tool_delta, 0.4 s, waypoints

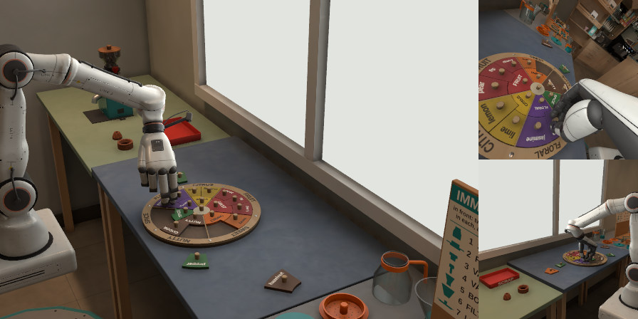R -225 879 1581, 0 100 0, 21 0 -98, 5, tips 22 53 176, 34 78 178, 8 80 178, -14 60 82, -31 58 74. Base. Camera 1696, -1 43 90, 100 1 0

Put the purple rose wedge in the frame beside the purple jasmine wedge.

R500498490500500500511t500494500i500506500m500505500r500500501l500499501 B500500500
